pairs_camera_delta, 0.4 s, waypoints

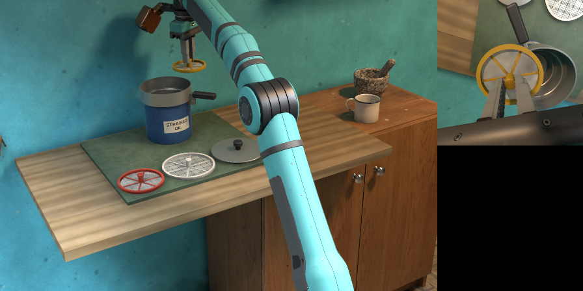R -91 -267 1825, 4 89 45, -52 40 -75, 16. Base. Camera 827, -4 -90 -44

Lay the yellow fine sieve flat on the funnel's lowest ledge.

position x=-75 y=+38 z=-1 rotation rx=-0.6 ry=-5.8 rz=-2.6 grip=-16 | base forward=+0 left=+0 turn_left=+0.0
